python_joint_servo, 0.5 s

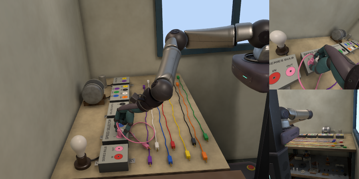R joints 17 93 75 87 38 -82 -46, 666 183 63, 35 18 -92, 69 -71 12, 11, tips 16 29 125, 15 66 126, 7 43 71, -10 41 62, -22 40 57. Torso joints 715. Base. Camera 600 985 580, 0 -92 -40, -100 3 -8
arm.servo_j([0.302, 1.631, 1.301, 1.523, 0.665, -1.428, -0.810])
arm.gripper.move(0.011)
arm.move_thumb(0.016, 0.029, 0.125)
arm.move_index(0.015, 0.066, 0.126)
arm.move_middle(0.007, 0.043, 0.071)
arm.move_ring(-0.010, 0.041, 0.062)
arm.move_little(-0.022, 0.040, 0.057)
torso.move(0.715)
base.move(0.000, 0.000, 0.000)

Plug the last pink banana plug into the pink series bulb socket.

arm.servo_j([0.398, 1.572, 1.341, 1.656, 0.696, -1.394, -0.882])
arm.move_thumb(0.015, 0.029, 0.125)
arm.move_index(0.015, 0.065, 0.126)
arm.move_middle(0.007, 0.044, 0.073)
arm.move_ring(-0.010, 0.040, 0.066)
arm.move_little(-0.021, 0.039, 0.060)
